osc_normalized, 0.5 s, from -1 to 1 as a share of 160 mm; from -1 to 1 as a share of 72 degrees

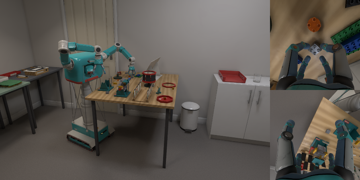R 436 -210 273, -1 0 -100, 0 100 0, 126, tips 0 -73 123, 72 0 123, 0 72 123, -72 0 123. L 310 562 41, -1 0 -100, -28 96 1, 41, tips 0 28 123, 27 0 123, 0 -27 123, -28 0 123. Base. Camera 1644 -1484 714, -50 80 -34, 85 53 0

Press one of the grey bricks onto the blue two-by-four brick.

[0.000, 0.000, 0.000, 0.000, 0.000, 0.000, -1.00, 0.000, 0.000, 0.000, 0.000, 0.000, 0.000, 0.000, 0.000, 0.000, 0.000, 0.000, 0.000, 0.000, -0.001, -0.114, 0.000, 0.000, 0.000, 0.34, 0.000, 0.000, 0.000, 0.000, 0.000, 0.000, 0.000, 0.000, 0.000, 0.000, 0.000, 0.000, 0.000, 0.000, 0.000]
